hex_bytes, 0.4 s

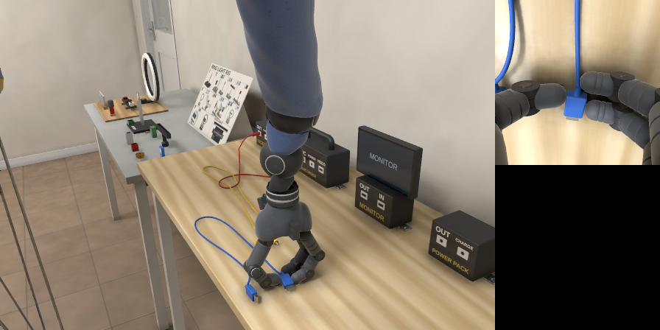R 44 556 702, 0 100 -1, 91 0 41, 15, tips 0 -22 158, 15 12 160, -15 18 160. Base. Camera 558, -2 40 92, 100 5 0

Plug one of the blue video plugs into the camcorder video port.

800800800800800800EF78008407F28007F17F38007E17F1800800800
